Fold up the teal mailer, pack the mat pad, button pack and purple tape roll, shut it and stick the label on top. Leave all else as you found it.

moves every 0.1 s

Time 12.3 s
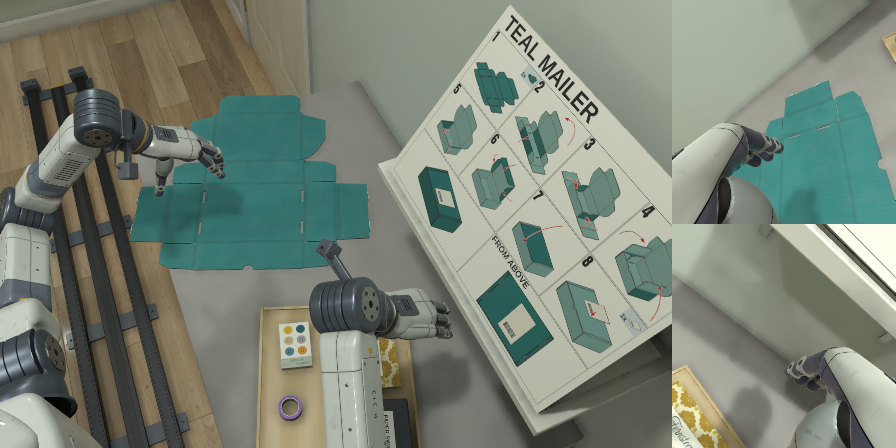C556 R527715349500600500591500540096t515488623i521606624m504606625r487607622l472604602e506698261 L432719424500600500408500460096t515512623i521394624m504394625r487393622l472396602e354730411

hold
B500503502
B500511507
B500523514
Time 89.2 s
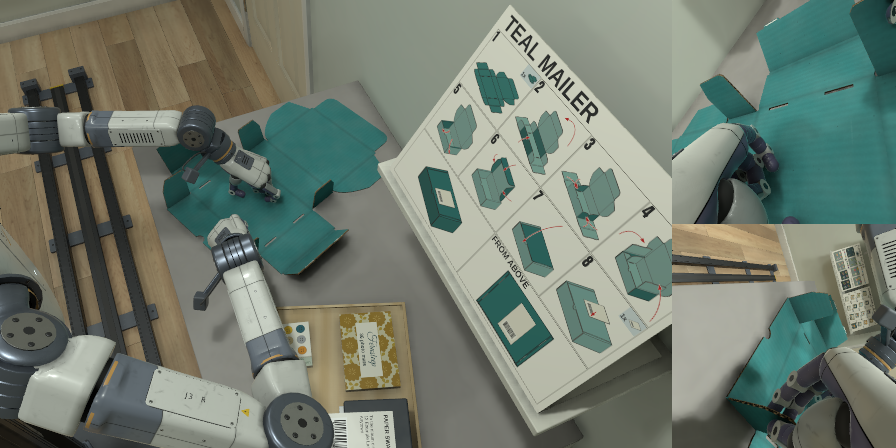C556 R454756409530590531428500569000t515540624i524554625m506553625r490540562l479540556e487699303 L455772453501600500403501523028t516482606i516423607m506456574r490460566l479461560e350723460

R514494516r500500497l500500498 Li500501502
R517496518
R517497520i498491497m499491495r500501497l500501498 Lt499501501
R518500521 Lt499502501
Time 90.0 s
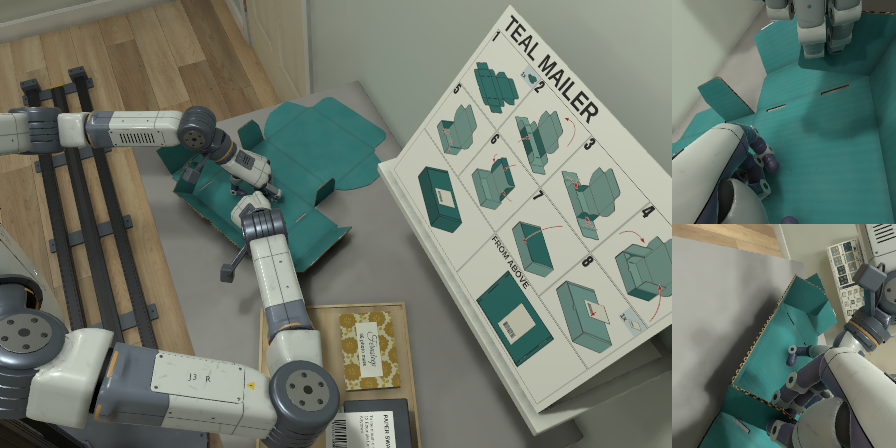C556 R465755422530590531428500569000t516540624i524552625m507553626r490541557l478542551e489697314 L456772453502600500403502523027t515482606i516423607m506456574r490460566l479461560e350723460

R516518516r500502499
R514521514 Lt500503501
R512522511
R508516507 Li500501502
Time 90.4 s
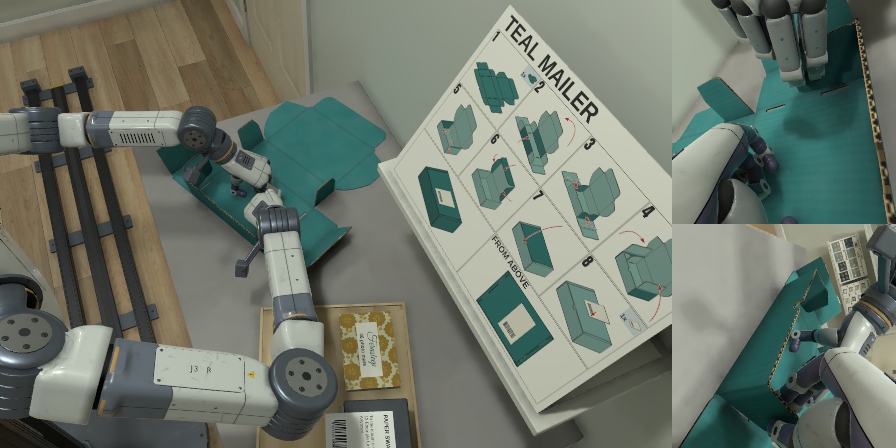C556 R470761427530590532428500569000t515540624i524552625m507553625r490543556l478542551e488699319 L456772452502600500403502523027t515482606i516424607m506456574r490460566l479461560e351723460

hold
Lt500503502
hold
Li500501501
R501499499500499500500
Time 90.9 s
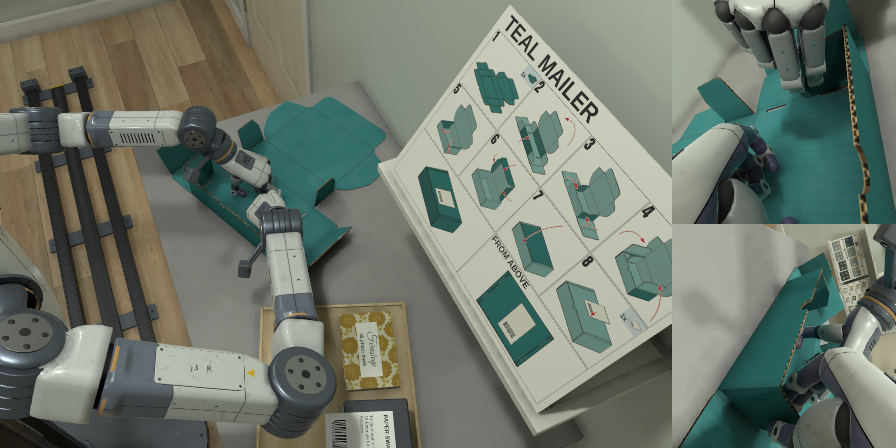C556 R470762427530590532428500569000t515540624i524552625m507553625r490543556l478542551e487700319 L456772452502600500403502523027t515482607i516424608m506456574r490460566l479461560e351723460

R500489495500497500500 Lt500503501
R496484490
R492484488t502517494
R492488491t500508497i499496498m499496498 Li500500501
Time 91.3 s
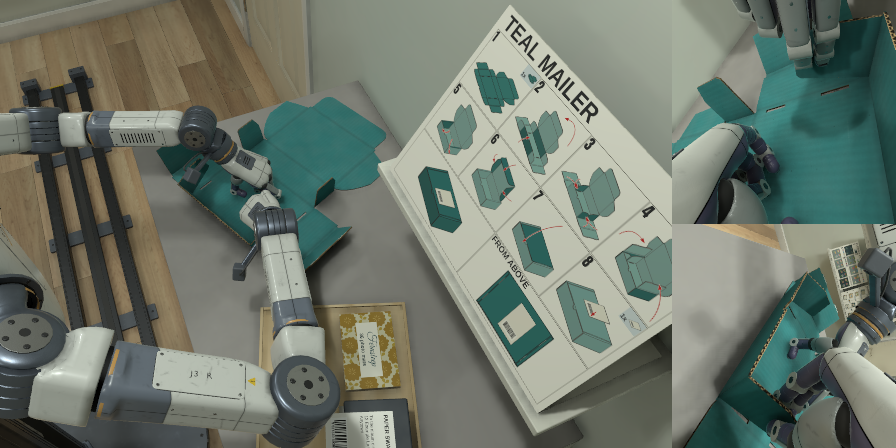C556 R467756423529590533426500567000t516540624i524553626m507552624r490543556l478542551e489697315 L456772452502600500403502523027t515482607i516424608m506456574r490460566l479461560e351723460

R496494496t499500500i500500499m500501501
Rt499498500i500502500m500503501
Rt499496499i500504500m501505500
Rt499490499i500511500m500512499r500498502l500499502 Lt500504501
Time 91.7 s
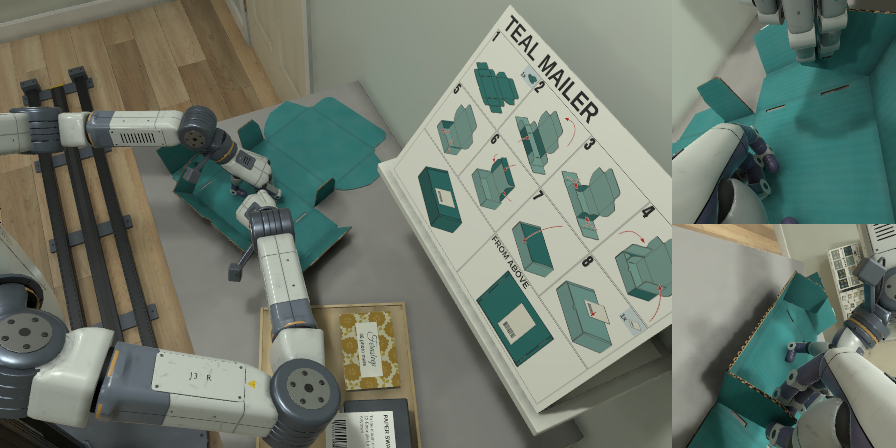C556 R467754422530590533426500567005t515536624i524556625m507556625r490543556l478542551e489697314 L456772452502600500403502523027t515482607i516424608m506456574r490460566l479461560e351723460

Rt499490500m500510500r500499504l500499503
Rt500494500i499506500r500497504l501498506
Ri499502500r500499506l501499503
R501493501t500498500i499503500m499503500r500500504l500500502
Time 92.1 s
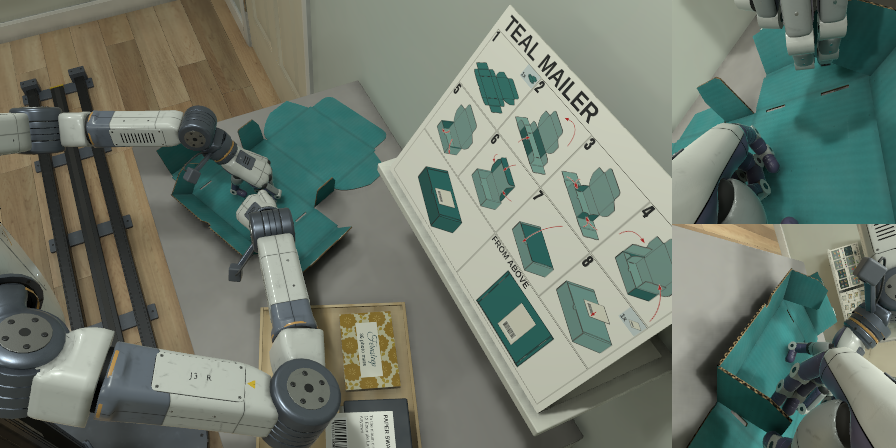C556 R467754422529590533426500567021t515529624i524565625m507565625r490540562l479540556e489697314 L456772452502600500403502523027t515482606i516424608m506456574r490460566l479461560e351723460

R500480500t500499501i500502500m499502500r500500504l500500502
R501471501t500496501i500504500m499504500 Lt501504502
R502470502t500498500i500502500m500502500r500500502
R510477510t500497500i500503500m500502500l500500502
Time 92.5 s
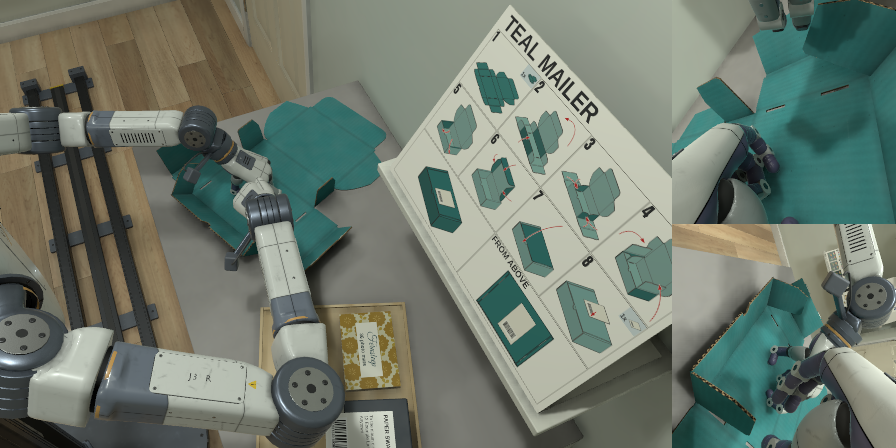C556 R467743422530590533426500567028t515525624i524569625m506569625r490540565l478540558e490693313 L456772452502600500403501523027t515482607i516424608m506456574r490460566l479461560e351723460

R521487522m500501500r500500501e504489518 Lt501504501
R530496533i500501500e502494527 Li500499501
R535501538l501499501
R537502539
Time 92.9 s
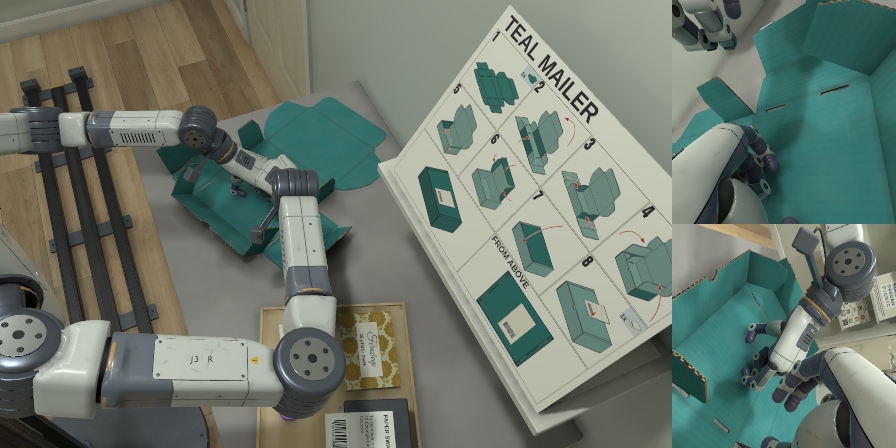C556 R479741434529590532426500567031t515524624i524570625m506570625r490540566l479539560e491690323 L456772453501600500403501523027t515482607i516424608m506456574r490460566l479461560e351723460

R538502538
R537503538
R535504537
R529508530
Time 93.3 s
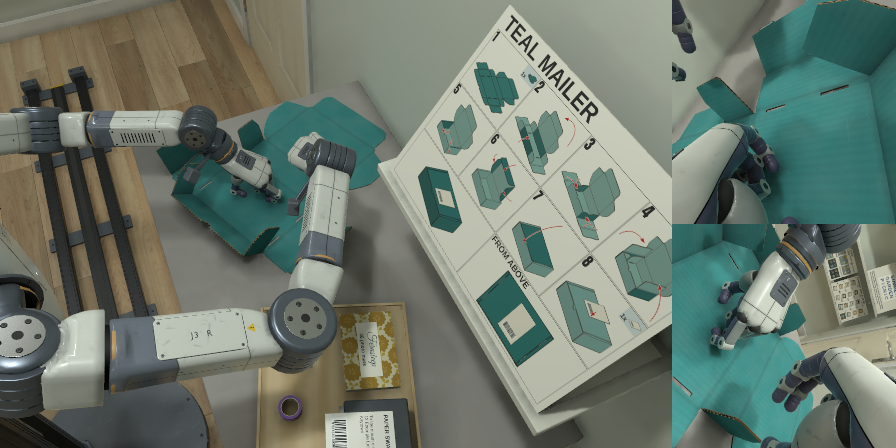C556 R493741449529590532426500567031t515524624i524570625m506570625r490540566l479539560e488692338 L456772453501600500403501523027t515482607i516424608m506456574r490460566l479461560e351723460

R520515520500500499500 Lt502505501
R511522511
R505527505t500502500i500499500m500499500e494508507
R502525502t501504500
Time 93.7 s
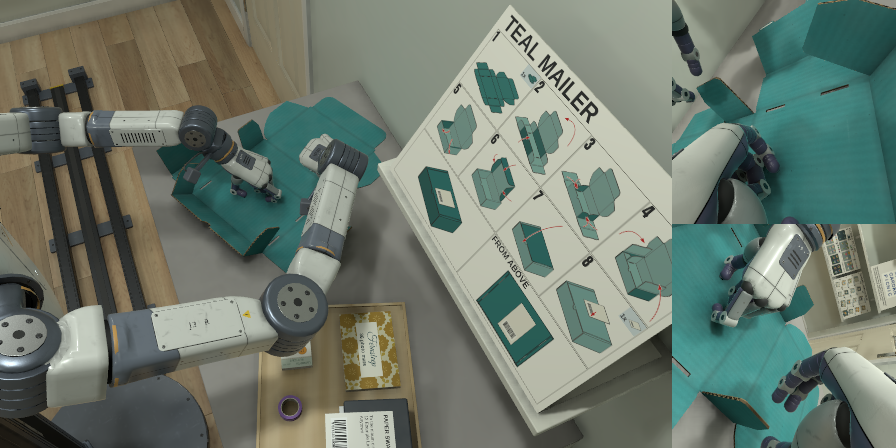C556 R497750453530590532426500567030t515525624i524570625m506569625r490540566l479539560e484695345 L456772453501600500403501523027t515482607i516424608m506456574r490460566l479461560e351723460

R501520501t501510498i500496499m500496499r500500498l500501498
R501517501t500503500i500496500m500496500r500500501l500501500
R501515502i500501500m500500501r500500501l500500501 Lt502505501
R501512502t500505499i500498500m500498500r500500499l500499500
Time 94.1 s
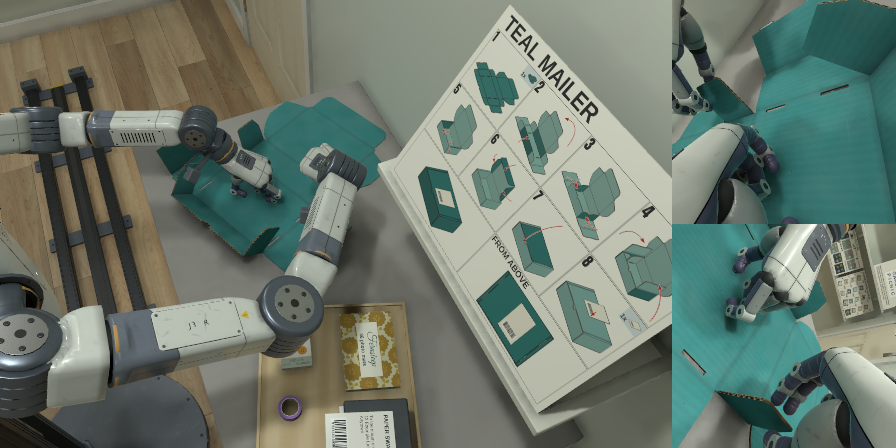C556 R496756453530590533426500567023t515529624i524567625m506567625r490540566l479539560e483698346 L456772453501600500403501523027t515482607i516424608m506456574r490460566l479461560e351722460

Rt500499500i500501500m500499500r500500499l500499500 Lt503505501
Rt500506499i500496500m500496499r500500499l500500499
Rt500497501i500501500m500501500r500500501l500500501 Li499498500
Rt500503500i500499500m500498500r500501500l501500500
Rt500501501i500496501m500496501r500500501
